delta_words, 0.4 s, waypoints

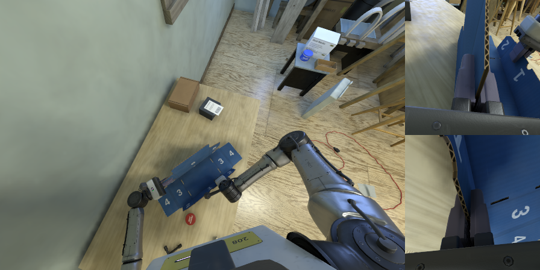R 97 819 29, -17 95 25, -56 -30 77, 2. L -166 721 39, 84 -1 55, 55 -4 -84, 2. Base. Camera 874, 0 93 36, 100 0 0

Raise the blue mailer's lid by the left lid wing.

R left 3 down 4 away 6 tipnear 5 cw 1 tipright 3 close 2 L left 49 down 10 away 49 tipnear 20 ccw 1 tipright 12 open 26 B500500500
